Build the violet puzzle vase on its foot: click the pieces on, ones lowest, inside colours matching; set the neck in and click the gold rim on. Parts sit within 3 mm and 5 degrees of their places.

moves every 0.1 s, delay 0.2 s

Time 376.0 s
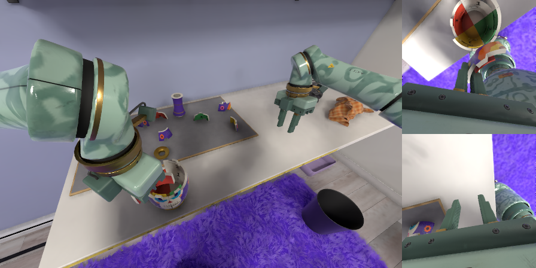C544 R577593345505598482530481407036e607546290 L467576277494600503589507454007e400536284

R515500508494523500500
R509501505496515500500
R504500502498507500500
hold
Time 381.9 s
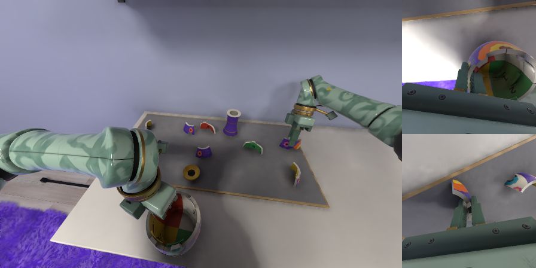C544 R588613342491594467474466410011e607556289 L469599277496600502589505456007e401559284

hold
hold
L499501500500500500523
hold
hold
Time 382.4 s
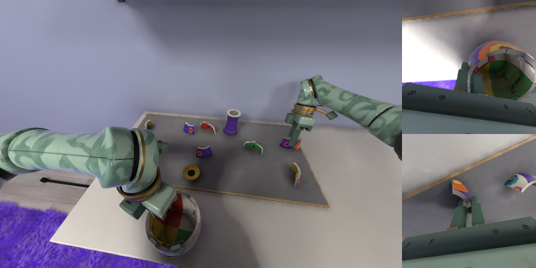C544 R588613342491594467474466410011e607556289 L469599277495600501589505456007e401558284

hold
R500497500 L500497499
R500490500 L500489499
R495480497503498499500 L501481499
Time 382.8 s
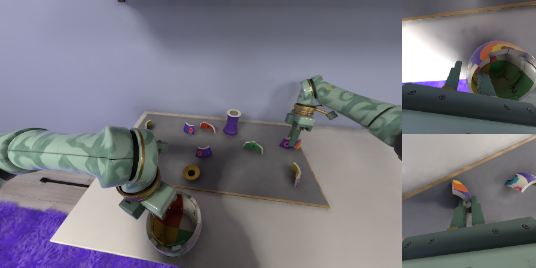C544 R588613342491594467474466410011e607556289 L469599277495600501589505456030e401558284

R486473493509495498500 L502475499
R475468489513487498500 L500472505500497499500
R464466485515476498500 L497473515499492498500
R456467482515465500500 L493480525499484497500
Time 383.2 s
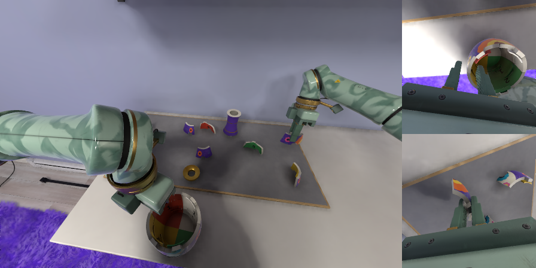C544 R584603341495597476479475405011e610552286 L469589277496600501590504456030e401550285

R454470480512459502500 L491488532500474497500e487490492
R452472478508456503500 L491494536500466498506e491492494
R451473477504454503500 L490497538500463500500e494489496
R449474476501453502500 L489499539500461500500
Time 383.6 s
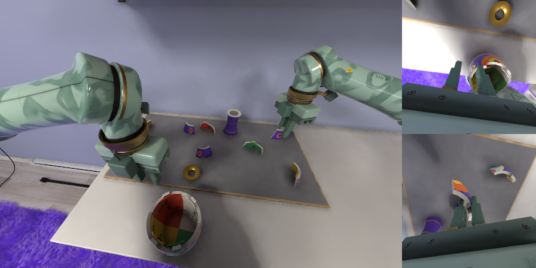C544 R565588333502600497532496405011e614547283 L466581289500600500599500486030e397543283

R449475475499453501500 L489500539501460500500
R448476474499453501500 L488501540501459501500
R448476474499454501500 L488502540501459501500
R448477475499454500500 L488503541501459500500
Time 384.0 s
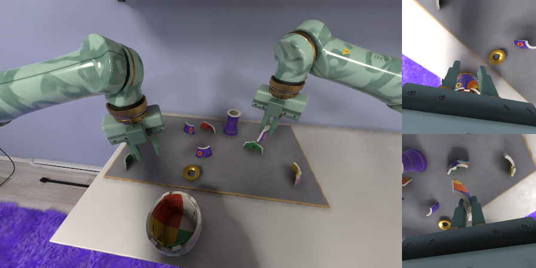C544 R543576323501600500586499449011e607540289 L461580306500600499590500544036e395539281

R447479474499453500500 L488504541501458500500
R446480474499453501500 L489504540501459500500
R446480474500453501500 L489504540501459500500
R447482475501454499500 L489503540503459500500
